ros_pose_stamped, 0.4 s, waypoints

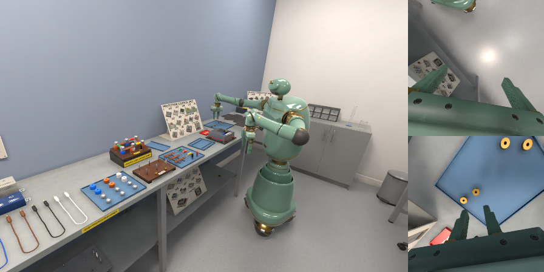R 532 -416 99, 1 -1 -100, -96 -28 0, 31. L 433 331 123, 1 0 -100, -1 100 0, 110. Base. Camera 817 1422 627, -9 -93 -37, -100 7 7
right_pose: {position: {x: 0.5324, y: -0.4155, z: 0.0993}, orientation: {x: 0.801, y: -0.598, z: 0.005, w: 0.001}}
right_gripper: {position: 0.0305}
left_pose: {position: {x: 0.4328, y: 0.3306, z: 0.1232}, orientation: {x: -0.003, y: 1.000, z: -0.001, w: 0.003}}
left_gripper: {position: 0.1100}
base: {forward: 0.0000, left: 0.0000, turn_left: 0.000}

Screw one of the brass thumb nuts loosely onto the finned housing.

right_pose: {position: {x: 0.5325, y: -0.4363, z: 0.0576}, orientation: {x: 0.855, y: -0.519, z: 0.003, w: -0.002}}
left_pose: {position: {x: 0.4329, y: 0.3307, z: 0.1230}, orientation: {x: -0.003, y: 1.000, z: -0.001, w: 0.003}}
base: {forward: -0.0001, left: -0.0001, turn_left: 0.000}
